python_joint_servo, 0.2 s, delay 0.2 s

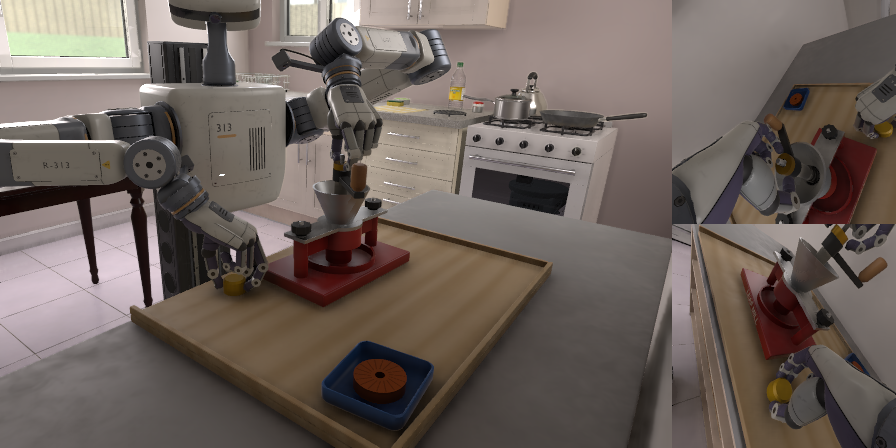R joints 98 79 -96 135 87 -53 9, 408 -211 861, 0 0 -100, 65 76 0, 30, tips 15 23 124, 24 68 126, 6 69 126, -10 40 66, -21 39 60. L joints 121 25 -91 112 87 -74 66, 466 -27 1028, 0 0 -100, -90 43 0, 22, tips 17 -20 108, 18 -71 109, 6 -44 64, -10 -43 56, -22 -42 51. Torso joints 545. Base. Camera 1004 -589 1210, -66 67 -34, 70 71 3
right.servo_j([1.713, 1.370, -1.682, 2.355, 1.514, -0.931, 0.152])
right.gripper.move(0.030)
right.move_thumb(0.015, 0.023, 0.124)
right.move_index(0.024, 0.068, 0.126)
right.move_middle(0.006, 0.069, 0.126)
right.move_ring(-0.010, 0.040, 0.066)
right.move_little(-0.021, 0.039, 0.060)
left.servo_j([2.112, 0.435, -1.591, 1.949, 1.521, -1.286, 1.145])
left.gripper.move(0.022)
left.move_thumb(0.017, -0.020, 0.108)
left.move_index(0.018, -0.071, 0.109)
left.move_middle(0.006, -0.044, 0.064)
left.move_ring(-0.010, -0.043, 0.056)
left.move_little(-0.022, -0.042, 0.051)
torso.move(0.545)
base.move(0.000, 0.000, 0.000)

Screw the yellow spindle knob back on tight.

right.servo_j([1.730, 1.367, -1.666, 2.355, 1.537, -0.952, 0.154])
right.gripper.move(0.013)
right.move_thumb(0.017, 0.047, 0.118)
right.move_index(0.023, 0.057, 0.122)
right.move_middle(0.006, 0.058, 0.122)
right.move_ring(-0.010, 0.040, 0.061)
right.move_little(-0.021, 0.041, 0.055)
left.servo_j([2.159, 0.472, -1.566, 1.926, 1.598, -1.303, 1.067])
left.gripper.move(0.025)
left.move_thumb(0.017, -0.019, 0.106)
left.move_index(0.016, -0.075, 0.108)
left.move_middle(0.006, -0.043, 0.073)
left.move_ring(-0.010, -0.041, 0.063)
left.move_little(-0.021, -0.039, 0.058)
torso.move(0.543)
